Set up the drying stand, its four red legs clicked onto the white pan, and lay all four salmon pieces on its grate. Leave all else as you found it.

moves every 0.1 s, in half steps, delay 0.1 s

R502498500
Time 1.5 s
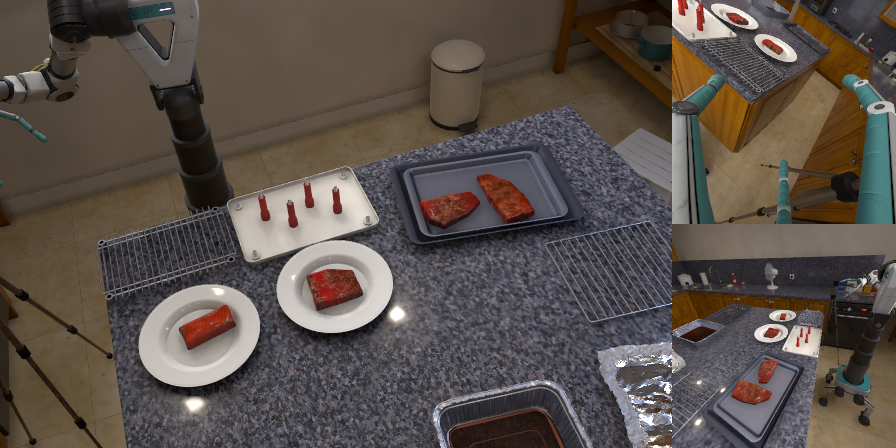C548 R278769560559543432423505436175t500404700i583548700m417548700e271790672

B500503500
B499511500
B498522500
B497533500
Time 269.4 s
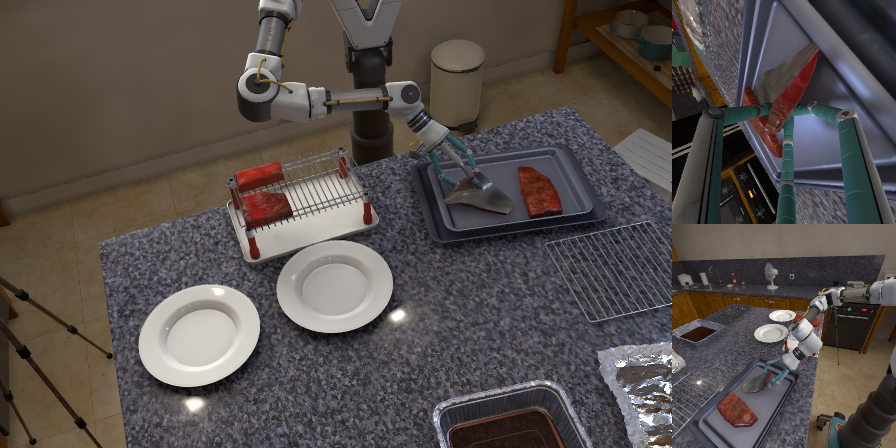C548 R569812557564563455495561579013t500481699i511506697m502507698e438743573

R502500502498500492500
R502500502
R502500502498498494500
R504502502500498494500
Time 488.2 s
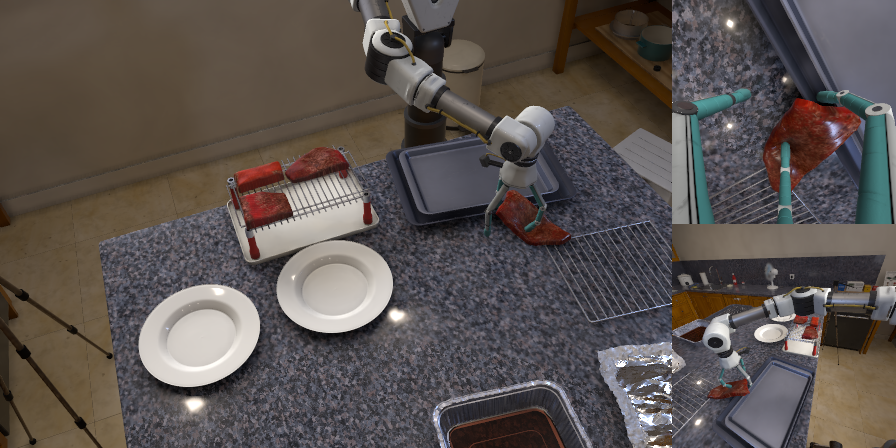C548 R581816527491600499580508560103t500441699i549532699m452531699e515724575

R493530512505510510500t500494500i532515495m468509499
R493530512i533515494m467508498
R495530510505506512500t500496500i533515494
Ri533515493m468507497
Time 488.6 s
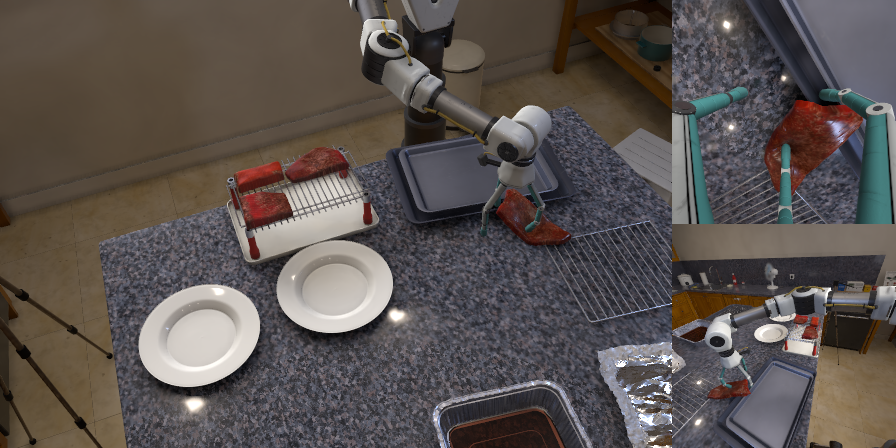C548 R581816528492600499582507556112t500435699i553533700m449533699e514724575

Ri532514493m468506497
Ri532513493m467505497
hold
Ri530513492
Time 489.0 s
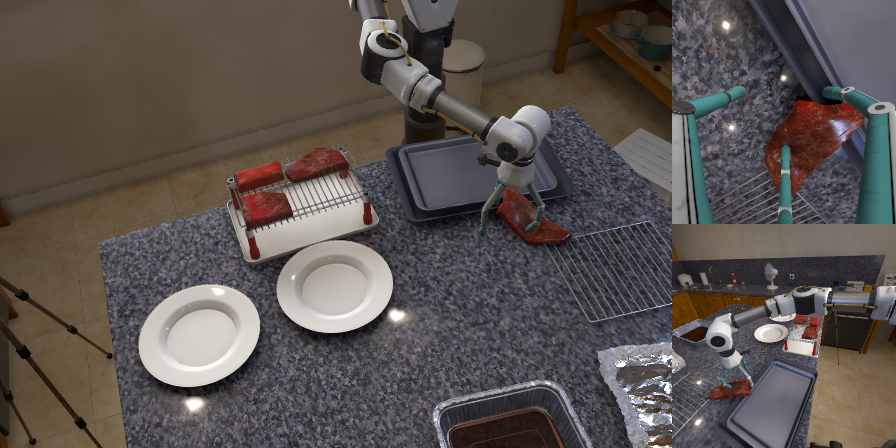C548 R581816528492600499583507556118t500434699i558534700m447534699e514725575

Ri528512492m467504497
hold
Rm467504497
Ri524512494
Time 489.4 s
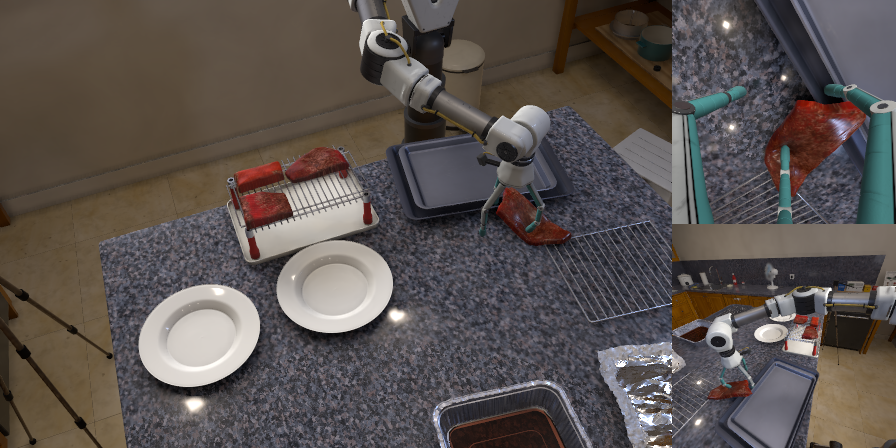C548 R581816528492600499582507556120t500434699i561534699m446533699e513725575

Ri523511494m467504497
R496528506i522511494
Ri521511494
Ri520511495
Ri520510495
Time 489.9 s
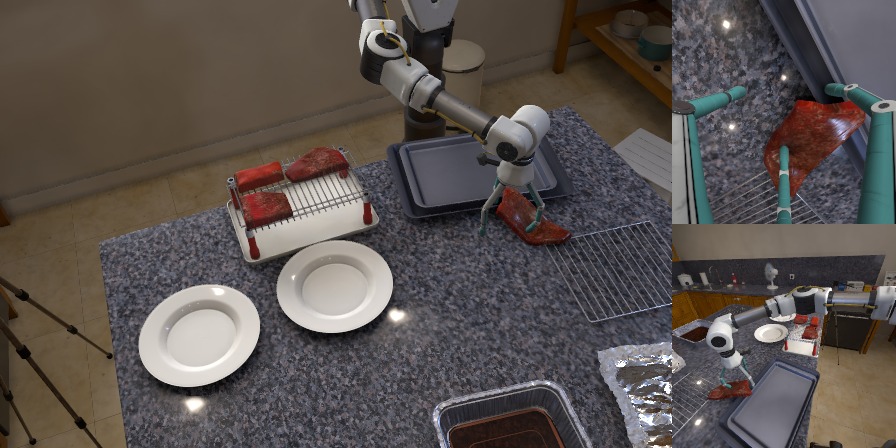C548 R581816528492600499582507556121t500434699i561535699m444532699e513725575

Ri519510496
Ri519509496
Ri518509496
Ri517508496m469504497
hold
Ri517508497
Ri517508497
Ri516508497
Ri516508497
Rm471504497
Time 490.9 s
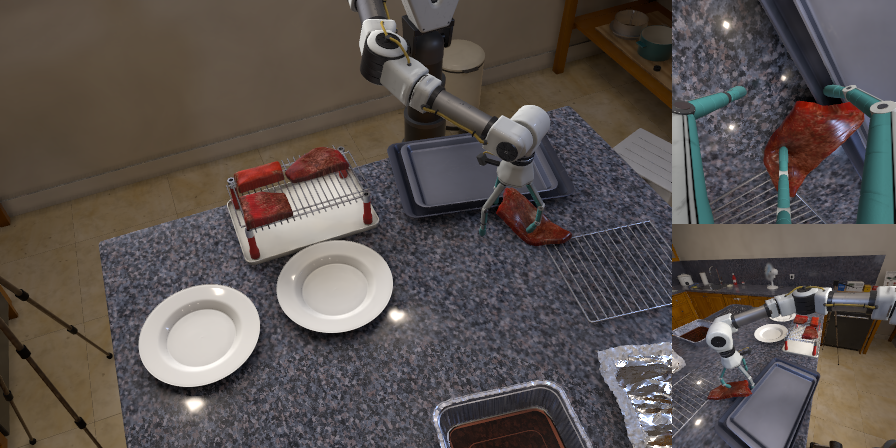C548 R581816528492600499582507556120t500434699i559534699m443532698e513725575

Ri516507497
hold
Rm472504498
Ri516507498
Rm473504498
Ri516507498
Ri515507497m474504498
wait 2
Rm475504499
